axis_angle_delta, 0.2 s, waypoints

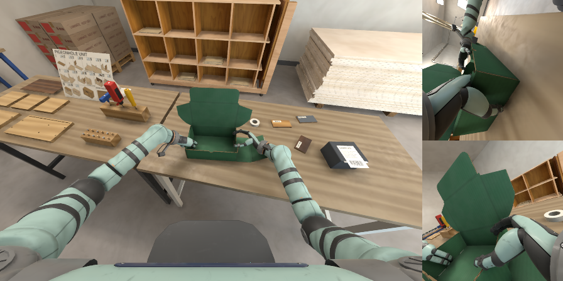R 522 -119 77, 5 96 -27, 99 -2 10, 59, tips 15 4 105, 18 75 105, 6 76 105. L 521 109 18, 38 -6 -92, 1 100 -5, 10, tips 13 -28 105, 17 -51 104, 4 -52 104. Base. Head 0 49. Camera 89 -1 609, 62 0 -78, 0 -100 0

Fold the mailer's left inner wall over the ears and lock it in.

right position: -0.1 -0.1 -0.7; rotation: -0.02 0.92 0.39 1.4; gripper: 5.8; thumb: -0.2 0.0 0.0; index: 0.0 0.0 0.0; middle: -0.3 -0.1 0.0
left position: -0.2 0.1 -1.8; rotation: -0.45 -0.77 -0.46 3.3; gripper: 0.0; thumb: 0.1 -1.2 -0.4; index: 0.0 0.1 0.0; middle: 0.0 0.1 0.0
base: 0.0 0.0 0.0
